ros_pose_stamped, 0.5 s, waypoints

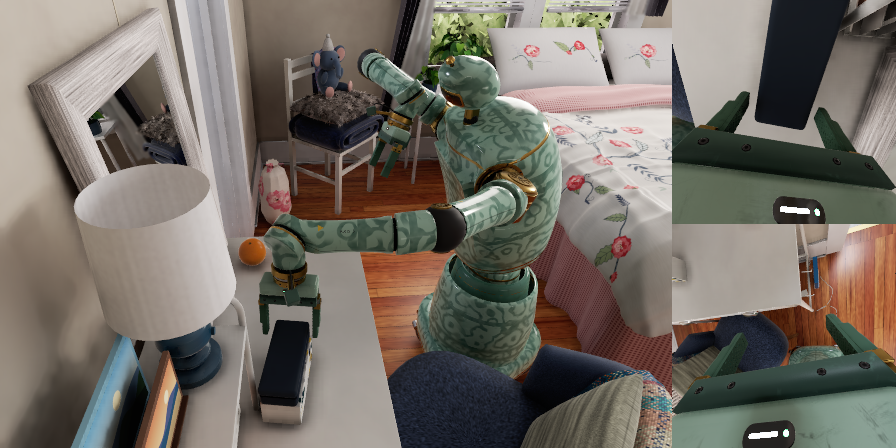R 419 4 219, 40 23 -89, 10 -97 -21, 110. L 677 480 102, 3 17 -98, 99 -17 0, 91. Camera 644 1112 797, -8 -82 -57, -100 9 1
right_pose: {position: {x: 0.4187, y: 0.0038, z: 0.2190}, orientation: {x: -0.971, y: -0.028, z: -0.209, w: 0.114}}
right_gripper: {position: 0.1100}
left_pose: {position: {x: 0.6767, y: 0.4800, z: 0.1021}, orientation: {x: -0.761, y: -0.643, z: -0.068, w: 0.056}}
left_gripper: {position: 0.0914}

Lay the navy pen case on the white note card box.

right_pose: {position: {x: 0.4184, y: 0.0036, z: 0.2193}, orientation: {x: -0.971, y: -0.028, z: -0.209, w: 0.114}}
left_pose: {position: {x: 0.6429, y: 0.4480, z: 0.1855}, orientation: {x: -0.761, y: -0.642, z: -0.068, w: 0.059}}
left_gripper: {position: 0.1096}
